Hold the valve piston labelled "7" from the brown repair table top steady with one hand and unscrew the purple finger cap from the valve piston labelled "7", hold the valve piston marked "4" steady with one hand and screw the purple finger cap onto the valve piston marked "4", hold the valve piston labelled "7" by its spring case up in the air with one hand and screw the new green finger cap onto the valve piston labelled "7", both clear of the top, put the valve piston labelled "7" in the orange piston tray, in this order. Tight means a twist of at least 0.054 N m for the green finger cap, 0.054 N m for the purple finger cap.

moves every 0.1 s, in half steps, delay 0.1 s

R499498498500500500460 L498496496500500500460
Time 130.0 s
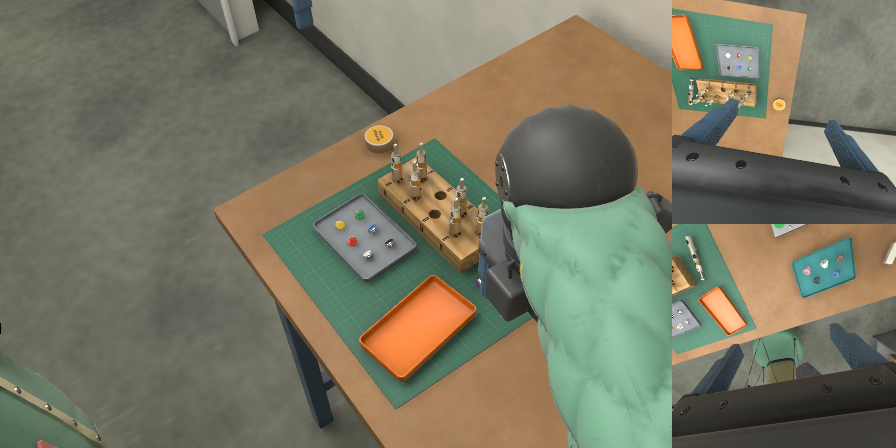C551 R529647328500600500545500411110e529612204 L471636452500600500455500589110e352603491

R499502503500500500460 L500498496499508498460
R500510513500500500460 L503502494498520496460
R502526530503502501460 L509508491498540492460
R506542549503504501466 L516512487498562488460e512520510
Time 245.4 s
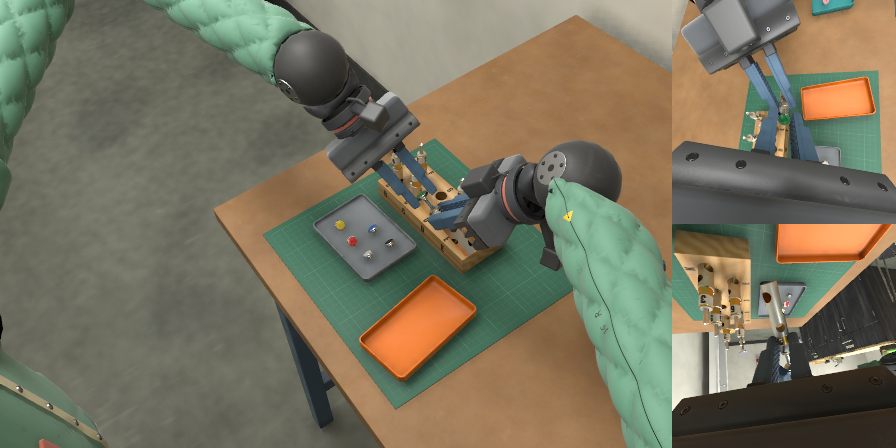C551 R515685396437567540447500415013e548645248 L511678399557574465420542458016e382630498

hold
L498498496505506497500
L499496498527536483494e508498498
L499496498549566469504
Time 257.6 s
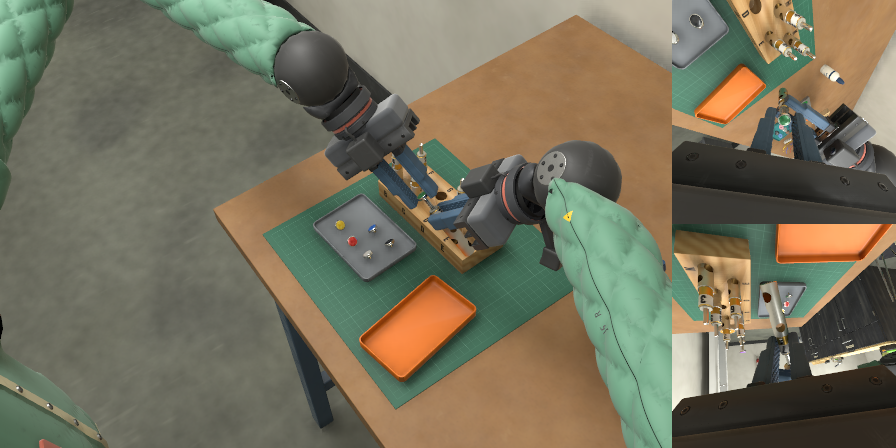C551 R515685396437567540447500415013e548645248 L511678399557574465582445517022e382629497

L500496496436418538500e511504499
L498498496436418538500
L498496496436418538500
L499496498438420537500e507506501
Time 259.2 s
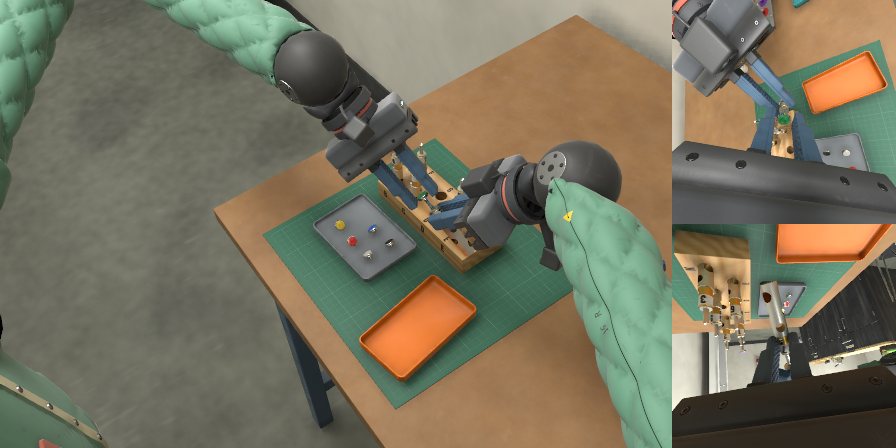C551 R515685396437567540447500415013e548645248 L511678399557574465418547467022e382629498

hold
hold
L500496496500500500493
hold
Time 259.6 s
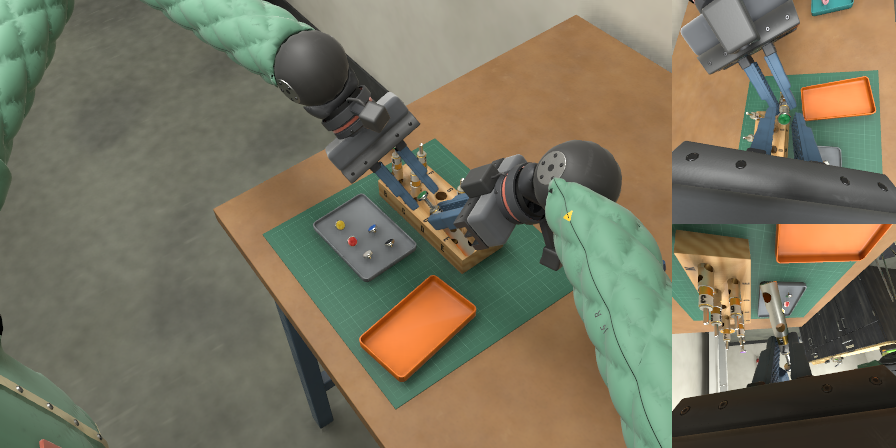C551 R515685396437567540447500415013e548645248 L511678399557574464420542458022e382630498

hold
L499498498502500499494
hold
L499496498500500500494
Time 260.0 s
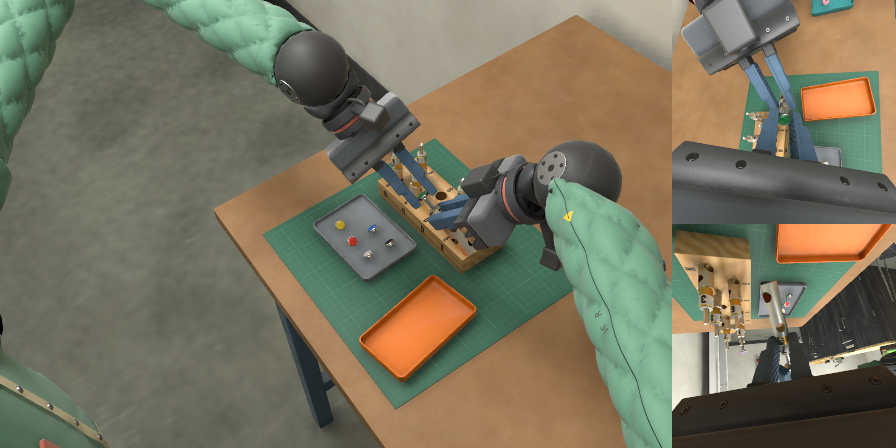C551 R515685397437567540447500415013e548645248 L511678399557574465420543459015e382630498

L498496496504506498500
L498498496528534485500
L499498498552564470500e511500499
L499496498562580463500
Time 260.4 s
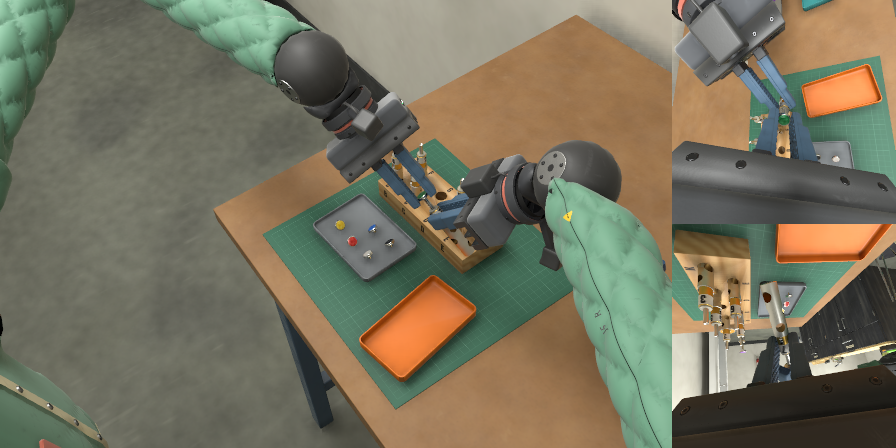C551 R515685397437567540447500415013e548645248 L511678399557574465419557489015e383630498

L499496498564582462500e510500497
L499498498562580463500
L499496498564582462500
L499496498565584461500e509502500
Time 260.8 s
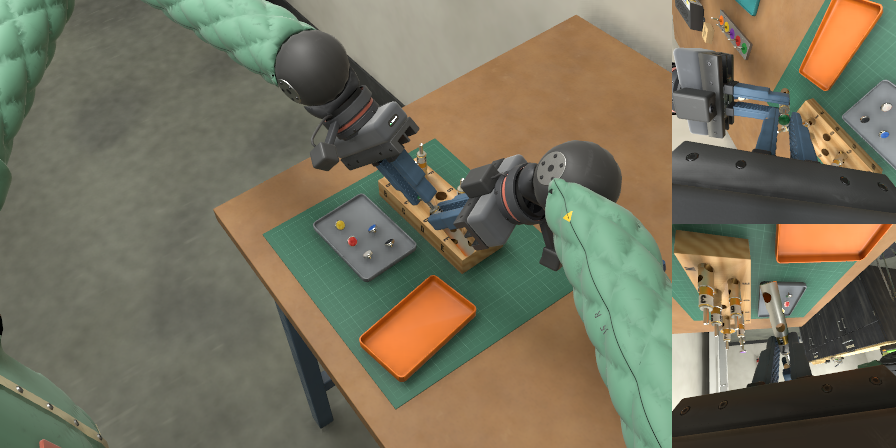C551 R515685397437567540447500415013e548645248 L511678399557574464454564561015e382630498

L499498498564580462500
L498496496564582459500e508500498
L498498496564582462500
L499496498564580462500
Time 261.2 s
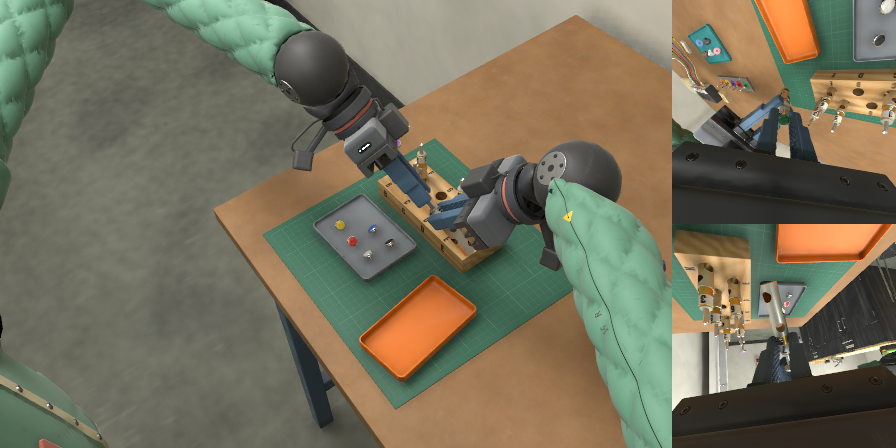C551 R515685396437567540447500415013e548645248 L511678399557574464520530593015e382629498

L501496497565582461500e511502499
L499498498565582461500
L498496496565582461500e510498497
L498498496564582462500
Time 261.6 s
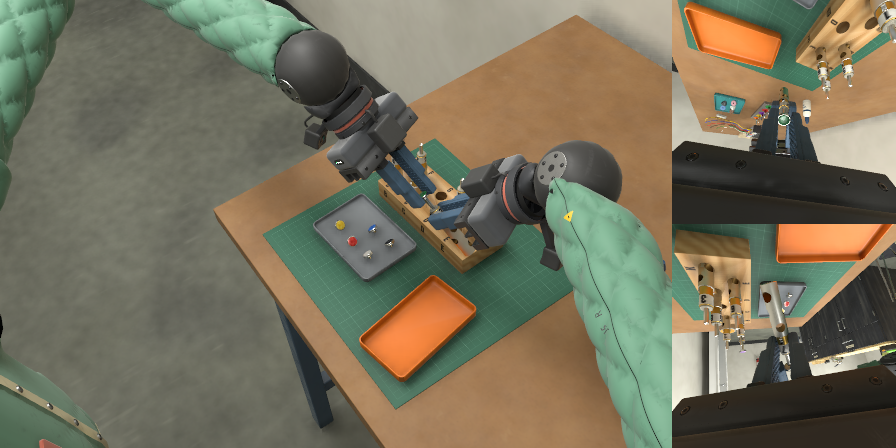C551 R515685396437567540447500415013e548645248 L511678399557574465572476565015e382629497

L499496498565584461500
L499496498563582460500e508502498
L499498498563580460500
L498496496564582459500
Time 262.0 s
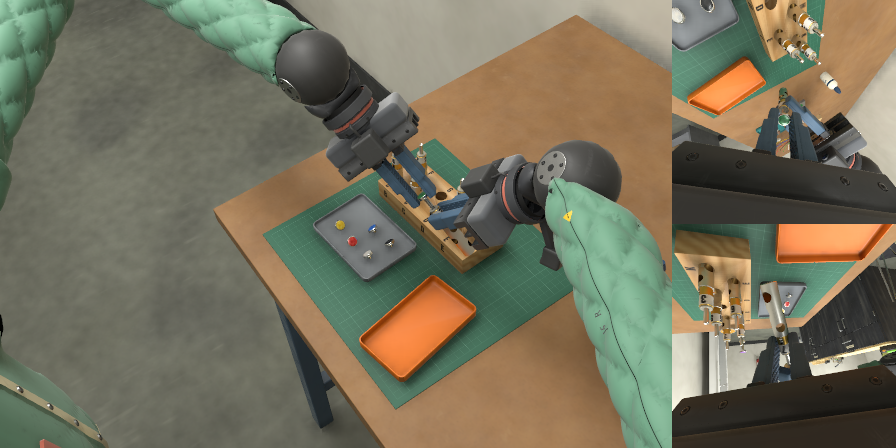C551 R515685397437567540447500415013e548645248 L511678399557574464577437493015e382629497

L498496496564580462500e511504499
L501496497565582461500
L501498497564582462500e509502500
L498498496564584462500
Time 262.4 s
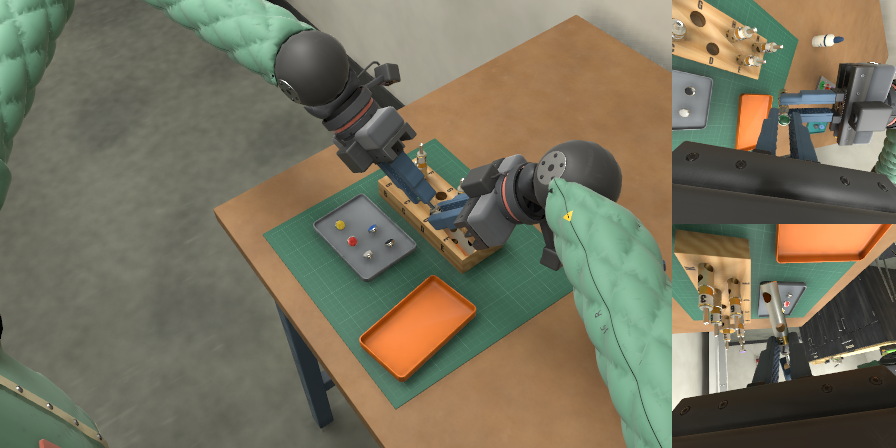C551 R515685396437567540447500415013e548645248 L511678399557574465533440427015e383629497

L498496496565584461500e509504500
L499496498564582459500
L499498498560578464500e509504500
L499498498538548478500
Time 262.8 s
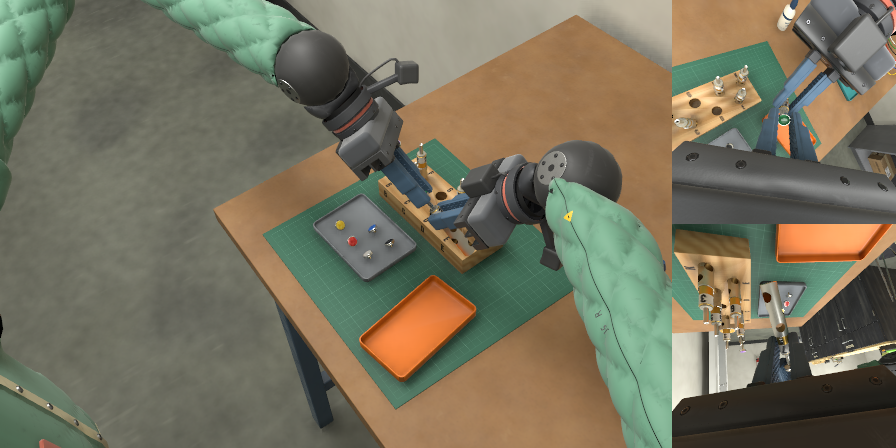C551 R515685397437567540447500415013e548645248 L511678399557574464467481408015e382630498

hold
L498498496504502498500
hold
L499496498500500500510
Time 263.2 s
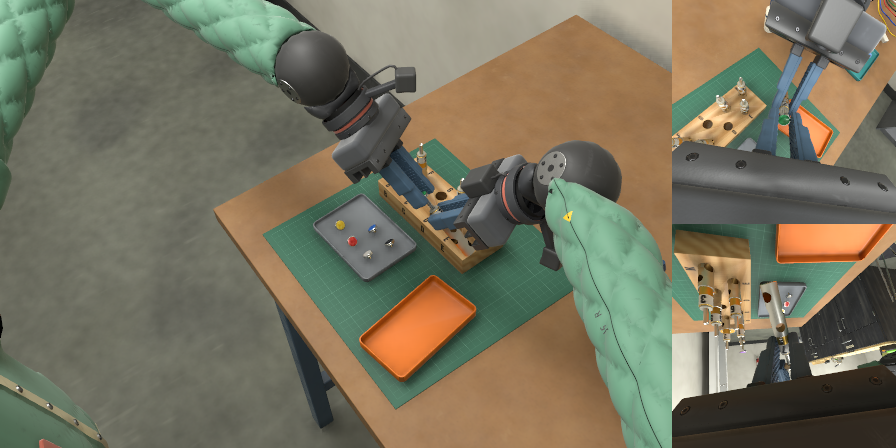C551 R515685396437567540447500415013e548645248 L511678399557574465459488409015e382629497

L499496498500500500507
hold
hold
L498498496496494502500
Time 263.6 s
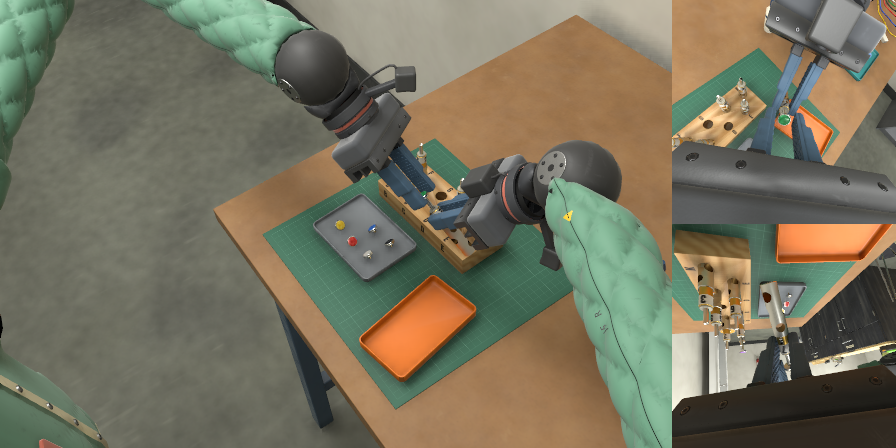C551 R515685396437567540447500415013e548645248 L511678399557574465459488409022e382629498

L498498496474466516500
L498498496451436531500e509504500
L501498497438420537500
L501496497435416539500e510498497
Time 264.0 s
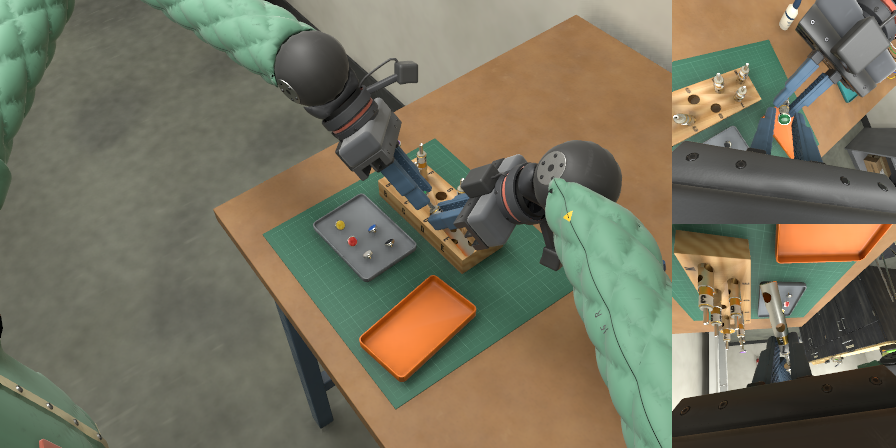C551 R515685396437567540447500415013e548645248 L511678399557574465502456410022e382630498

L498496496436416538500
L498496496436418538500
L498496496436420538500e509506500
L499498498436416541500
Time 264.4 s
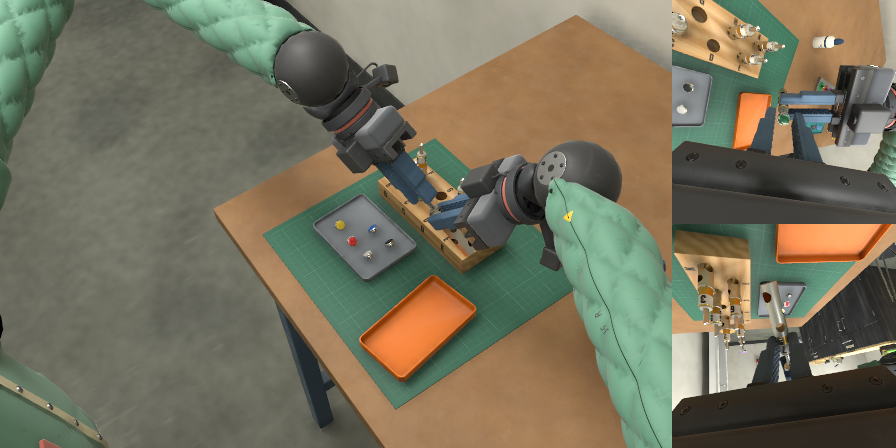C551 R515685396437567540447500415013e548645248 L511678399557574464562433460022e382629498

L501498497437416540500
L500498496436418538500e511504499
L498498496436418538500
L497496499436418538500e508502498
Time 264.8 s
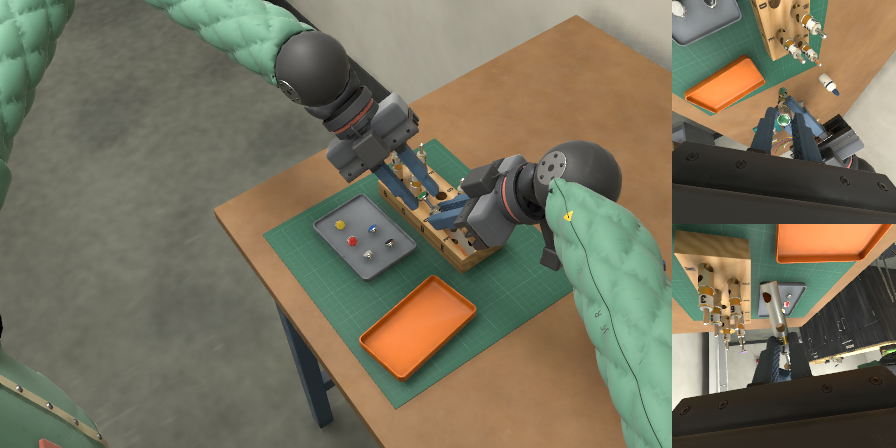C551 R515685396437567540447500415013e548645248 L511678399557574465581454535022e382629498

L499496498435416539500
L498496496436418538500e510502497
L498498496437418540500
L500498496436418538500
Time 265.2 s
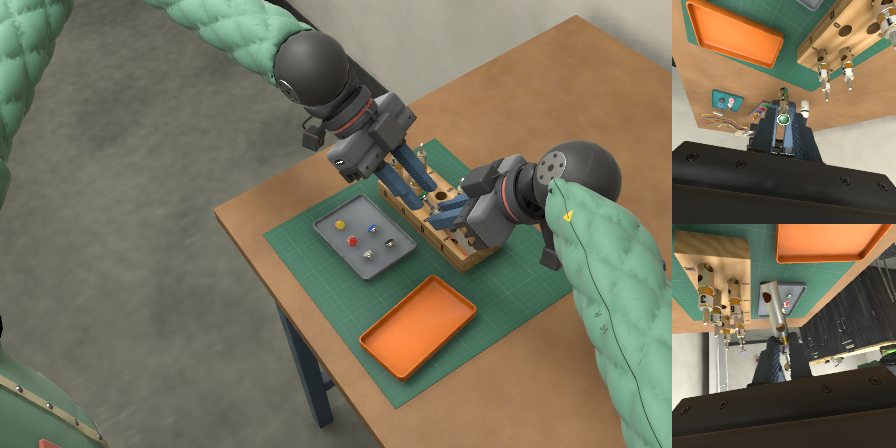C551 R515685396437567540447500415013e548645248 L511678399557574465547506588022e382629497

L501496497436418538500e509504500
L499498498436418538500
L498496496438420537500e509502500
L498498496436420538500
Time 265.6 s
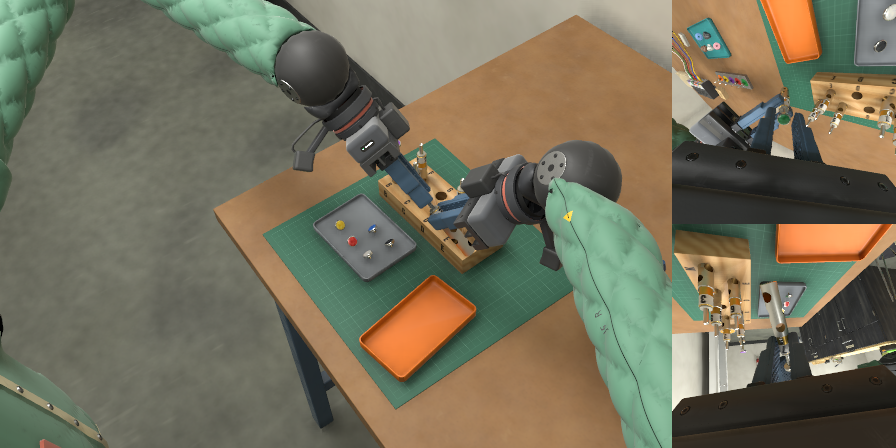C551 R515685396437567540447500415013e548645248 L511678399557574465482553583022e382629497

L498498496435416539500e509506500
L499498498436418538500
L499496498436418538500e510502497
L498498496438420537500
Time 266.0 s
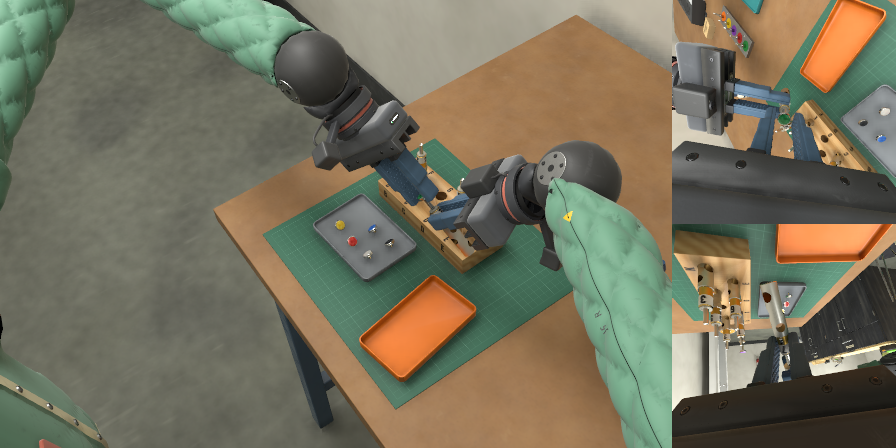C551 R515685396437567540447500415013e548645248 L511678399557574465428566522022e382630498

L500496496436418538500
L499496498442424535500e509504500
L499498498463452524500
L498498496487484509500
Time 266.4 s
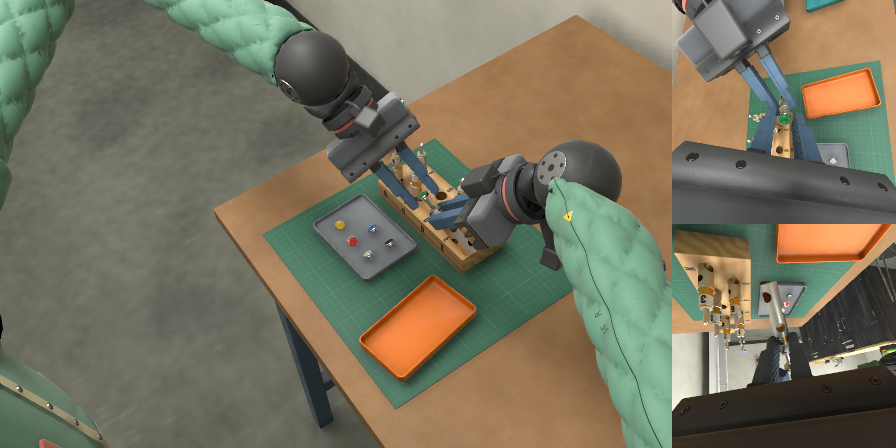C551 R515685396437567540447500415013e548645248 L511678399557574465419543460022e382630498

hold
L498496496502500499493
hold
hold
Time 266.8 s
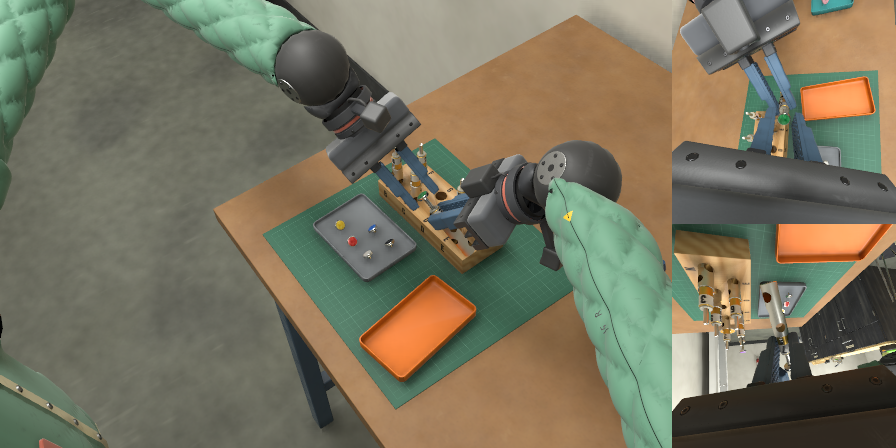C551 R515685396437567540447500415013e548645248 L511678399557574465419542459016e382629498

L501498497500500500494
hold
L499498498500500500494
L498498496505506497500
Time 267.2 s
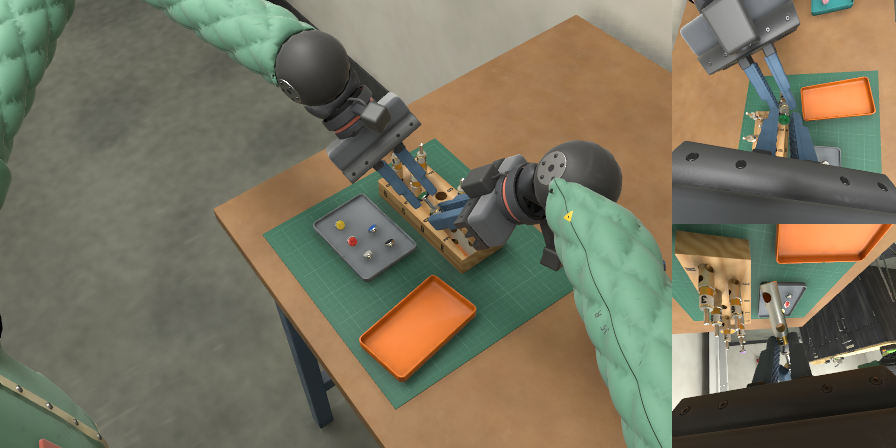C551 R515685396437567540447500415013e548645248 L511678399557574465419542458015e383630498

L498498496527534483500
L500496496549564469500e509504500
L501498497560578464500
L501498497564582462500e509502500
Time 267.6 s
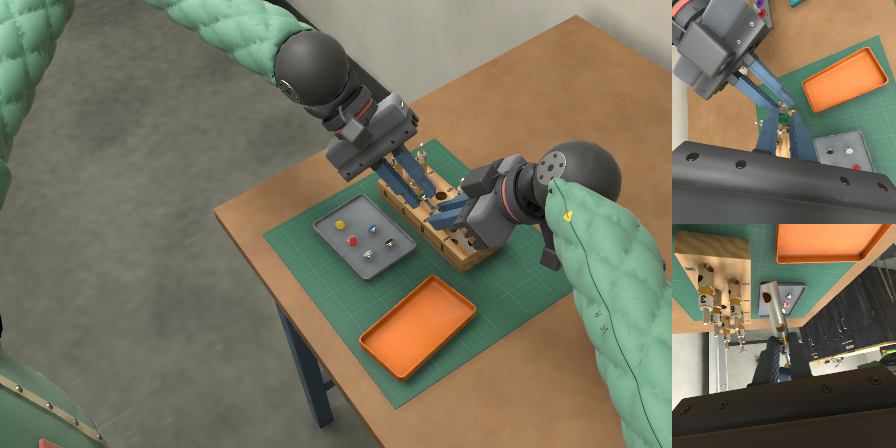C551 R515685396437567540447500415013e548645248 L511678399557574465423563507015e383630498

L499498498565584461500
L499496498565582461500e510498497
L498498496564584459500
L500498496564582462500
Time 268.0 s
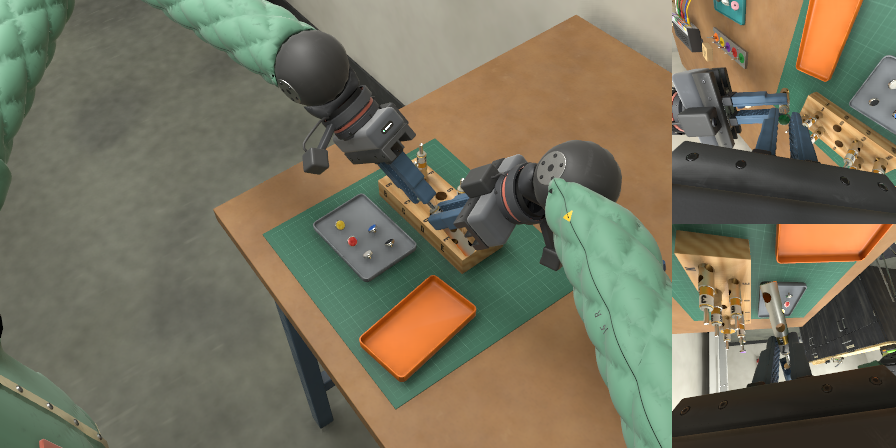C551 R515685396437567540447500415013e548645248 L511678399557574465469559575015e382630498

L501498497564582462500e511502499
L501496497564582462500
L499498498565582461500e509504500
L498498496565582461500
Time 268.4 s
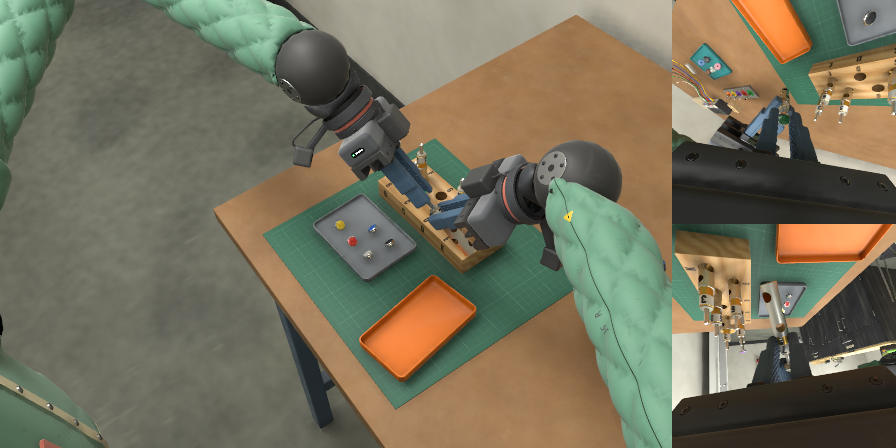C551 R515685396437567540447500415013e548645248 L511678399557574465535517592015e382630498

L498498496565582461500e509502500
L501498497564582462500
L501496497564582462500e509502500
L501498497564582459500
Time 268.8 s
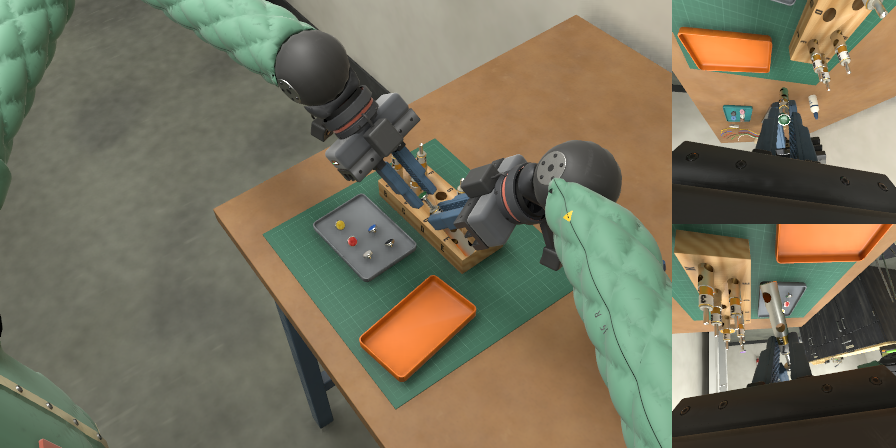C551 R515685396437567540447500415013e548645248 L511678399557574464579463548015e383629497

L498498496563580460500e508502498
L498498496565584461500
L499496498565582461500
L501496497564580462500e509502500
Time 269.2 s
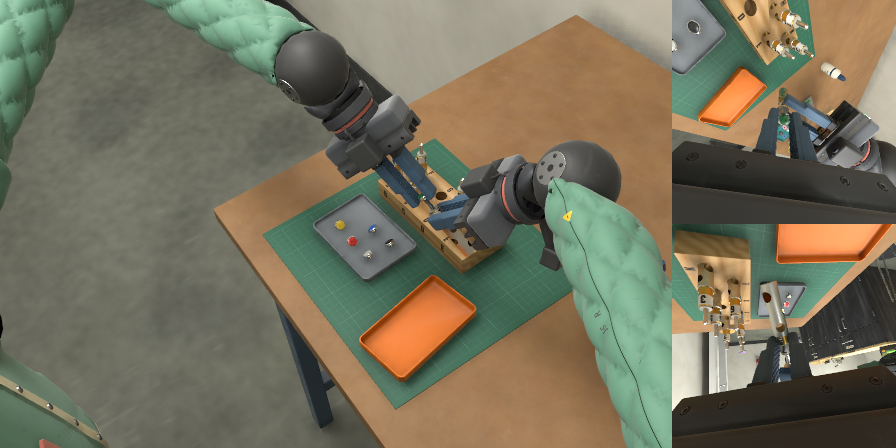C551 R515685396437567540447500415013e548645248 L511678399557574465570434474015e382630498

L499498498565582461500
L498498496564584459500e508502498
L498498496564584462500
L499496498564582462500
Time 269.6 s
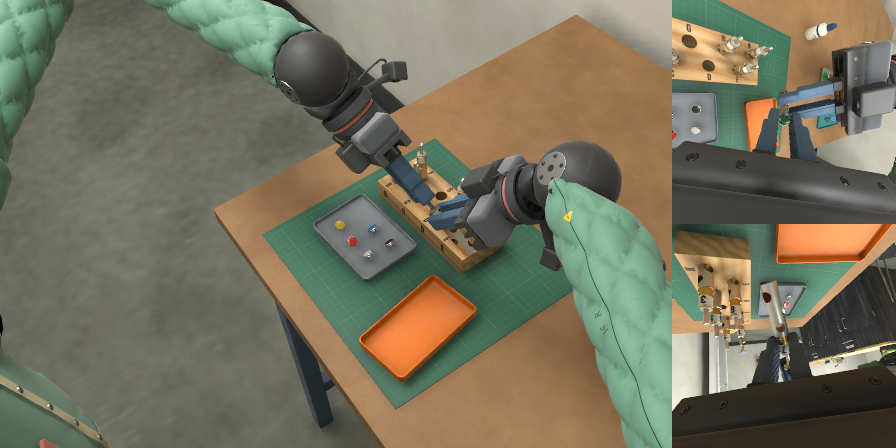C551 R515685396437567540447500415013e548645248 L511678399557574465516448416015e382629497

L501496497565582461500e511502499
L501498497560576464500
L498498496538548478500
hold
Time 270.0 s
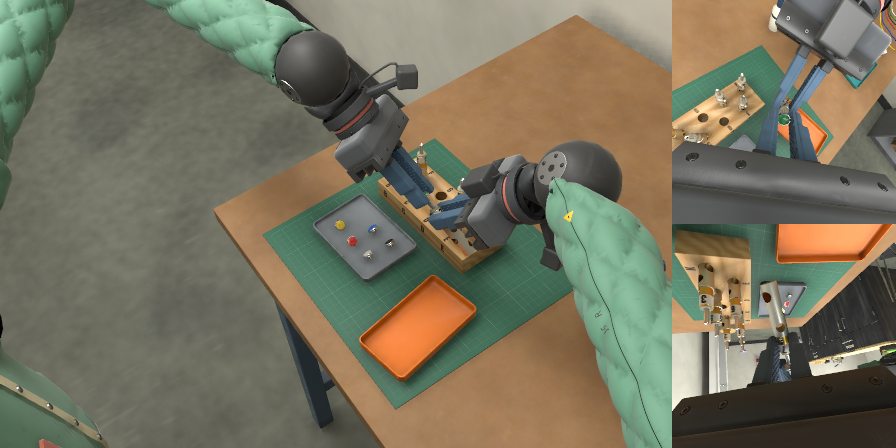C551 R515685396437567540447500415013e548645248 L511678399557574465461487409015e383629497

L499498498502502499500
hold
hold
L500496496502500499510
L498496496502500499507
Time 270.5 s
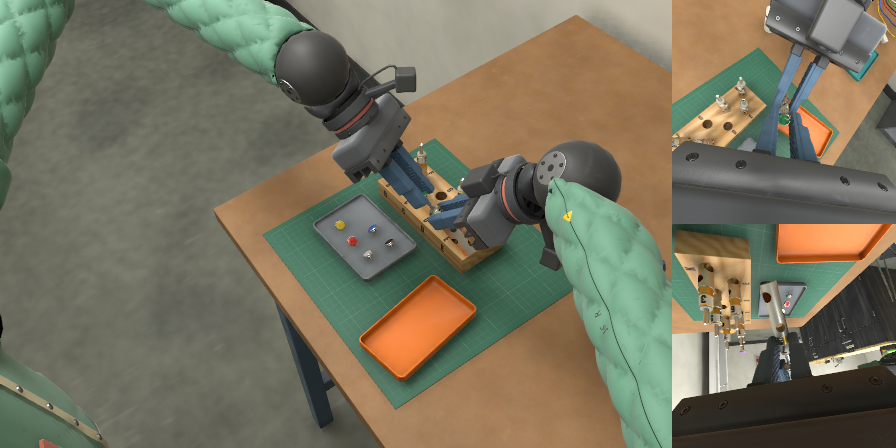C551 R515685397437567540447500415013e548645248 L511678399557574465460488409015e383630497

hold
L499498498
L501498497495494503500
L501498497473466517500e509502500
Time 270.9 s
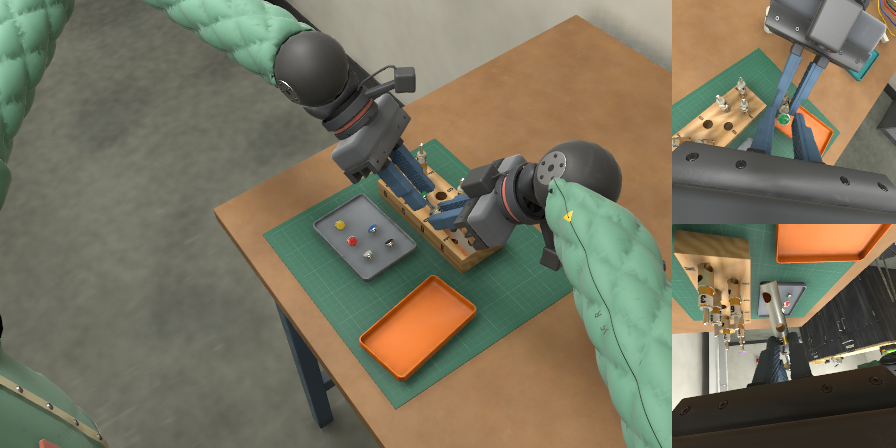C551 R515685396437567540447500415013e548645248 L511678399557574465460488409022e382630498

L498496496451436531500
L498496496438420537500e510500497
L498498496438418537500
L499496498438420537500
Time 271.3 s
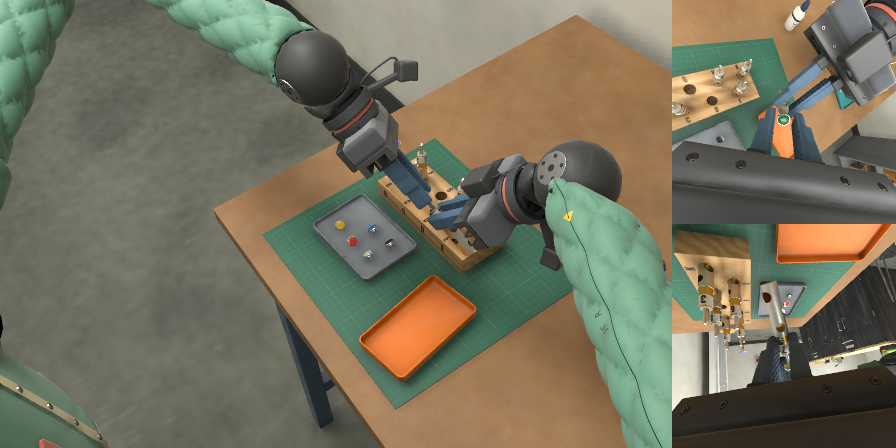C551 R515685396437567540447500415013e548645248 L511678399557574465511450414022e382629497

L499496498436418538500e509506500
L499498498436418538500
L500498496437418540500e511498499
L498498496437418540500
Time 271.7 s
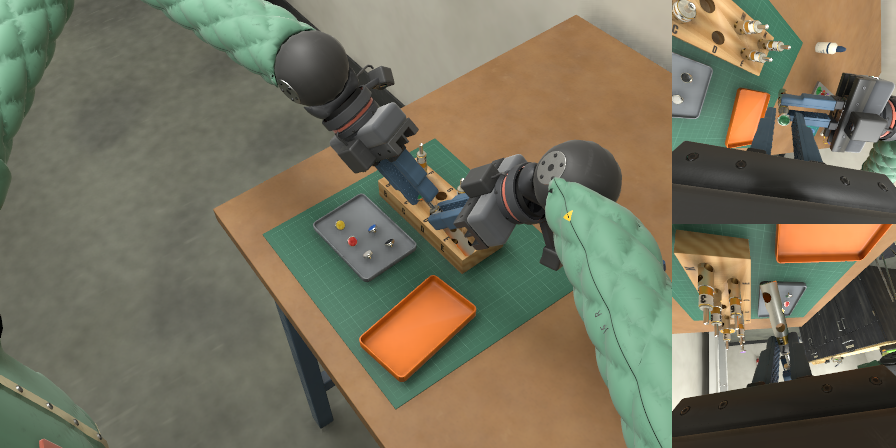C551 R515685396437567540447500415013e548645248 L511678399557574465568433470022e382629497

L498496496436418538500
L498496496436418538500e509506500
L499498498436418538500
L501498497436418538500e509504500
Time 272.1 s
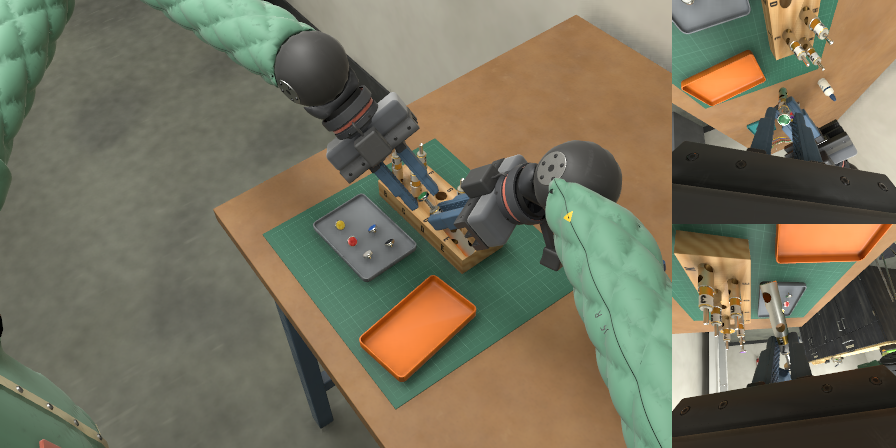C551 R515685396437567540447500415013e548645248 L511678399557574465580459544022e382630498

L498498496436418538500
L498496496437418540500e511502499
L498496496437418540500
L500498496438420537500e511502499
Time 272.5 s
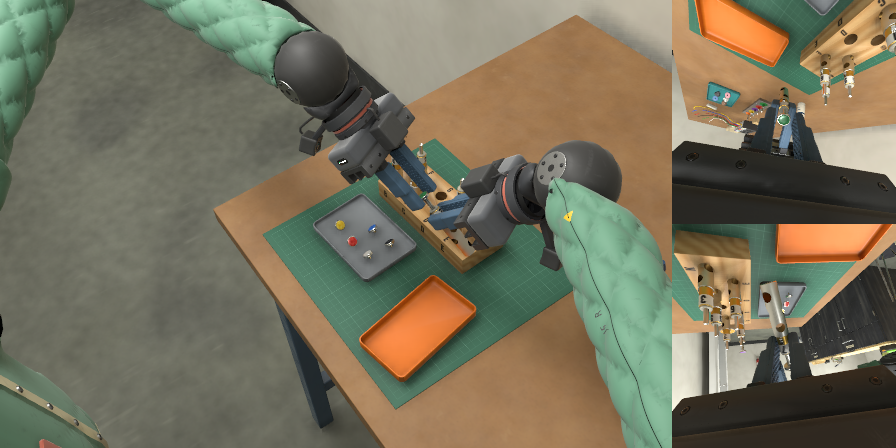C551 R515685396437567540447500415013e548645248 L511678399557574465539513591022e383629498

L499498498436420538500
L499496498435416539500
L499498498436416538500e510500497
L498498496438418537500
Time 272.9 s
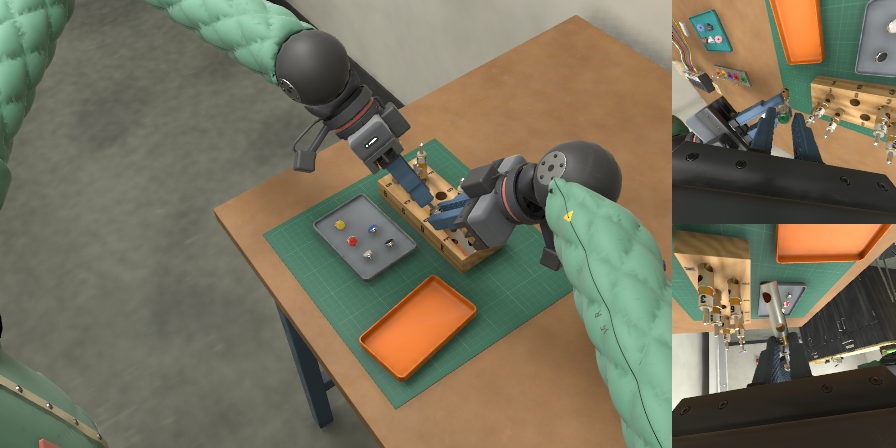C551 R515685396437567540447500415013e548645248 L511678399557574465473558577022e382629497

L498496496438420537500
L498496496435418539500e509508500
L499498498436418538500
L501498497438418537500e511502499
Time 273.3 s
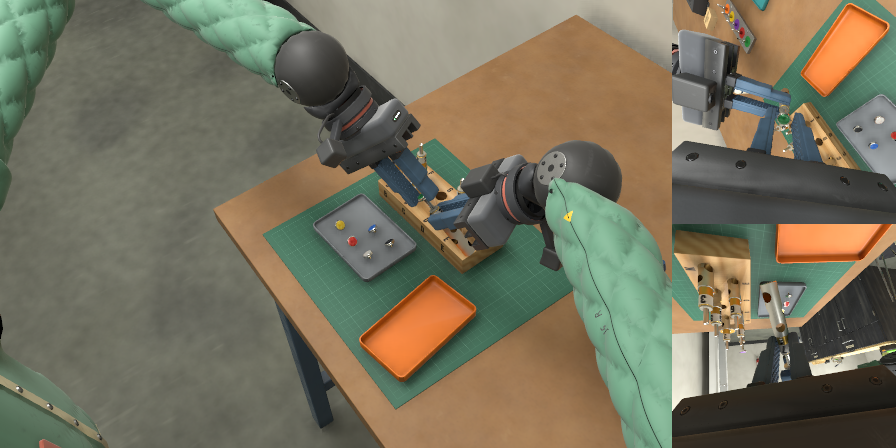C551 R515685396437567540447500415013e548645248 L511678399557574465424564513022e382630498

L500498496442424535500
L498496496462452522500
hold
L498496496498498501500
